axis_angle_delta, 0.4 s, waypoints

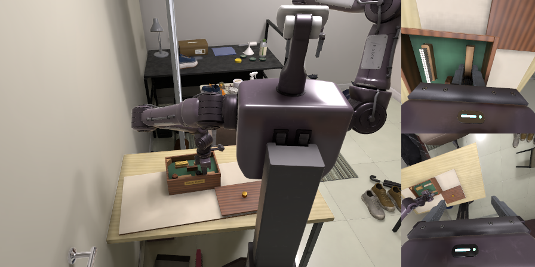R 476 -122 1457, 0 0 -100, 0 -100 0, 110. L 327 284 893, 0 1 -100, -97 -25 0, 20. Base. Camera -655 174 1878, 80 10 -60, 10 -99 -3

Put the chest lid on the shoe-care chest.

right position: 0.0 0.0 0.0
left position: 0.0 0.0 0.4; rotation: 0.75 -0.38 -0.54 0.1; gripper: 2.7
base: 0.0 0.0 0.0
